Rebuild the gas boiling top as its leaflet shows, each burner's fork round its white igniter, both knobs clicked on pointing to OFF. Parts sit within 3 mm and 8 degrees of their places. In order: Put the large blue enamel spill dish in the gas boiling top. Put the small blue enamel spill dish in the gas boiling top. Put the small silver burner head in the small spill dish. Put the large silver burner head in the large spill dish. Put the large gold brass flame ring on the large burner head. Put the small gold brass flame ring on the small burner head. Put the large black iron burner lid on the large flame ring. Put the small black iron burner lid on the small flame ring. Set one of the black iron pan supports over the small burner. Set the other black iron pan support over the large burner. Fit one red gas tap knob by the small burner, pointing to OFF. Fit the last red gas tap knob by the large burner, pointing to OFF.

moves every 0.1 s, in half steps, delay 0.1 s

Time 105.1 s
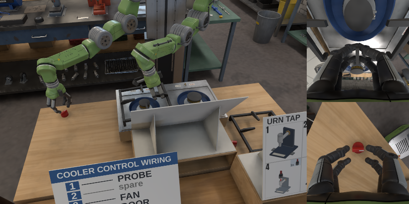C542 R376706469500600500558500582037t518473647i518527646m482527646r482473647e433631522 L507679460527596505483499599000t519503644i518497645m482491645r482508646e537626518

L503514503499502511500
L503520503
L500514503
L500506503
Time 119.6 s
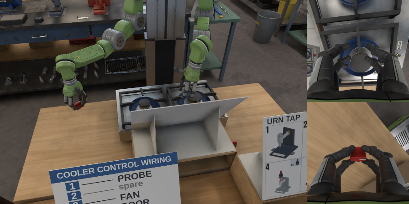C542 R403699466499600500562501579012t519487646i518516645m482517645r482485645e450636528 L542677464482598497498503600037t519527647i518474646m482474647r482527647e567642538

R621454485500506497500i504461475m504461476r504538476 L586496491499556496500
R621454485502506499500i504461475m504461476r504538476 L590496493498558494500
R618452488503506497500i504461475m504461476r504538476 L589496494498556494500
R615454488502506496500i504461476m504461476r504538477 L581496495498552494500
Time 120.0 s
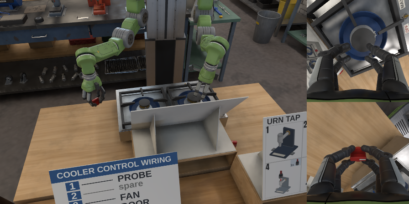C542 R430689462499600499565501576012t519487646i518516645m482517645r482485645e462636532 L561677462485599503538503592038t519527647i518473646m482473647r482527647e572635535

R599460488500506497500i504461476m504461476r504538477 L569496495498544494500
R572472492i504461476m504461476r504538477 L549496496497532497500
R544482497500502497500i504462476m504461476r504538476 L527498498497520497500
Ri504462476m504461476r504538476 L511498501
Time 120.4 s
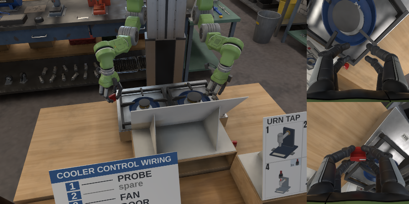C542 R451680459499600500568501573012t519487646i518515645m482517645r482485645e468634533 L576676460489599506567503575038t519527647i518473646m482473647r482527647e576630532

Ri504462476m504461476r504538477
Ri504461476m504461476r504538477
Ri504461476m504461476r504538477 L498500501500500500500
R501498502i504461476m504461476r504538477 L500500503
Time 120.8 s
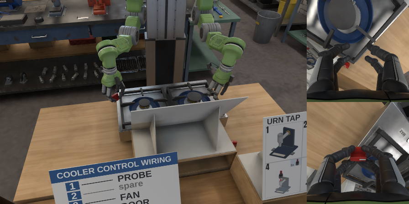C542 R453679459500600500569500573012t519487646i518515645m482517645r482485645e468633533 L577676460491599506569502572038t519527647i518473646m482473647r482527647e576630532

Ri504462476m504461476r504538477e502490499 Le500488497
Ri504462476m504461476r504538477
Ri504461476m504461476r504538477
Ri504461476m504461476r504538477 B500500499
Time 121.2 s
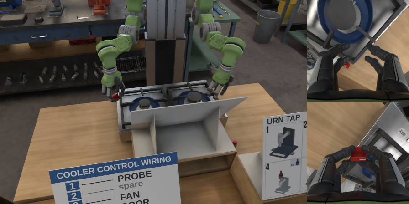C542 R453679459500600500568500573012t519487646i518515645m482517645r482485645e468632533 L577676460490599506569502572038t519527647i518473646m482473647r482527647e576629532

Ri504461476m504461476r504538477 B498503493
Ri504462476m504461476r504538477 B495507481
Ri504462476m504461476r504538477 B491513467
Ri504461476m504461476r504538477 B488518455
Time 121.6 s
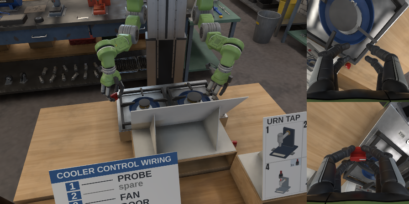C542 R450680461501600500570499571012t519487646i518515645m482517645r482485645e468632536 L575676459491599506571502570038t519527647i518473646m482473647r482527647e576629532

Ri504461476m504461476r504538477 B485522445
Ri504461476m504461476r505538477 B484525436
Ri505462476m504461476r505538477 B483528430
Ri505462476m505461476r505538477 B482529427
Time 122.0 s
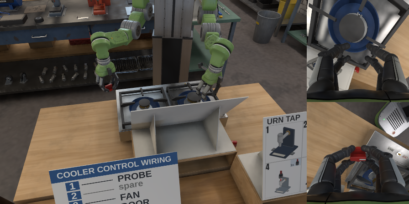C542 R441679482500600500581500559012t519487646i518515645m482517645r482485645e470632552 L564676459492599507582502558038t519527647i518473646m482473647r482527647e576629530

Ri505462476m505461476r505538477 B482529427
Ri505461476m505461476r505538477 B482528430
Ri505461476m505461476r505538477 L501498502 B483526435
Ri505461476m505461476r505538477 B485523442
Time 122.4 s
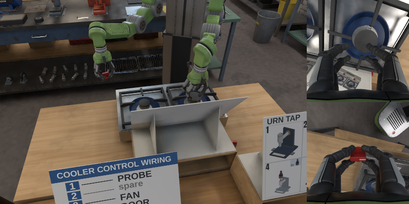C542 R433679510501600500592500539012t519487646i518515645m482517645r482485645e477632572 L548676461494599509592502538038t519527647i518473646m482473647r482527647e576629527

Ri505462476m505461476r505538477 B488519451
Ri505462476m505461476r505538477 B491514463
Ri505462476m505461476r505538477 B494509477
Ri505461476m505461476r505538477 B497504490
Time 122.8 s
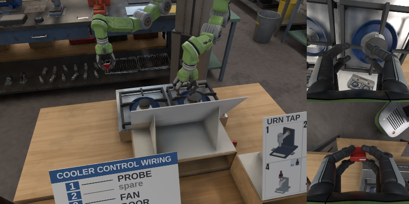C542 R432679530500600500597500525012t519487646i518515645m482517645r482485645e484632584 L538676465495599510597503524038t519527647i518473646m482473647r482527647e575629526

Ri505461476m505461476r505538477
Ri505462476m505461476r505538477
Ri505462476m505461476r505538477
Ri505462476m505461476r505538477
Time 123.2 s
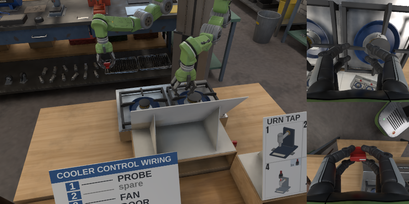C542 R432680532500600500597500523012t519487646i518515645m482517645r482485645e486632586 L536676465495599510598502522038t519527647i518473646m482473647r482527647e575629525

Ri505461476m505461476r505538477
Ri505461476m505461476r505538477
Ri505462476m505461476r505538477
Ri505462476m505461476r505538477
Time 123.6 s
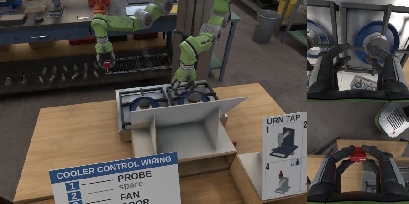C542 R432679532500600500597500523012t519487646i518515645m482517645r482485645e486632586 L537676465495599510598503522038t519527647i518473646m482473647r482527647e575629526

Ri505462476m505461476r505538477
R503498500i505461476m505461476r505538477 L504498502
R521502488i505461476m505461476r505538477 L526500499500510500500
R544506474500502500500i505462476m505461476r505538477 L553502495497522500500
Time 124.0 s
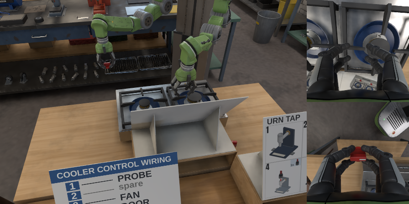C542 R433680531500600500597500523012t519487646i518515645m482517645r482485645e486633586 L538676465496599510598502519038t519527647i518473646m482473647r482527647e576629526

R568510456i505462476m505461476r505538477 L583502488497534500500
R589512441500502500500t497525487i505462476m505461476r505538477 L608502486496544498500
R597514435500504500500i505461476m505461476r505538477e512506490 L618506485494548499500e534504513
R598516434i505461476m505461476r505538477e512498490 L618510485494550499500e532514510
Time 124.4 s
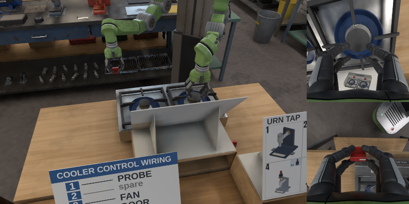C542 R448682521500600500598500521012t519487646i518515645m482517645r482485645e490635584 L557677462498600508600503493038t519527647i518473646m482473647r482527647e581627528

R596516433500502500500i505461476m505461476r505538477e511494488 L618514485496550498500e528516505
R596516433499504498500i505462476m505461476r505538477e511494485 L618518485496548498500e528514503
R590514436i505462476m505461476r505538477 L616520486494548499500
R583512441499502498500i505462476m505461476r505538477 L616522486494550499500
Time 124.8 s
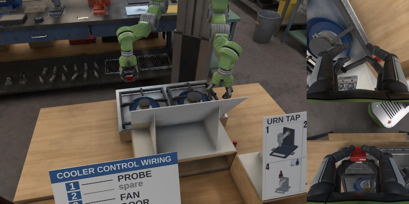C542 R469686506500600501598500519012t519487646i518515645m482517645r482485645e495634578 L583680457499600505590503457038t519527647i518473646m482473647r482527647e588631530

R568510454497502500500i505462476m505461476r505538477 L614530483496548501500
R547506469i505462476m505461476r505538477 L608536480496546501500
R524502485i505462476m505461476r505538477 L589534473496540501500
Ri505462476m505461476r505538477e501528489 L563530463496534498500
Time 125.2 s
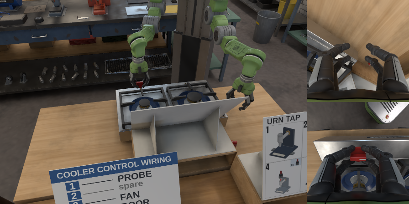C542 R482688496500600500598500518012t519487646i518515645m482517645r482485645e498634571 L607688453498600503569503428038t519527647i518473646m482473647r482527647e594632528

Ri505462476m505461476r505538477e496528493 L527528449496532498500
Ri505462476m505461476r505538477e496522493 L496530433496534501500
Ri505462476m505461476r505538477e496520493 L469534419494540502500
Ri505462476m505461476r505538477e496520493 L449540410495544504500
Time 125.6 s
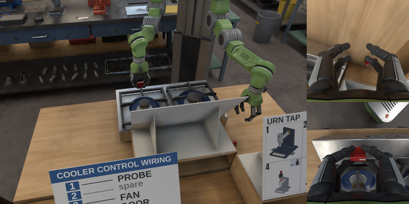C542 R482688496500600500598500518012t519487646i518515645m482517645r482485645e498636571 L611695440498600502548503412038t519527647i518473646m482473647r482527647e598631517

Ri505462476m505461476r505538477e496520493 L441540411495542504500
Ri505462476m505461476r505538477e498520491 L444536417494540502500
Ri505462476m505461476r506538477e498520491 L455526436494532502500
Ri505462476m505461476r506538477e499520490 L466516456495522504500
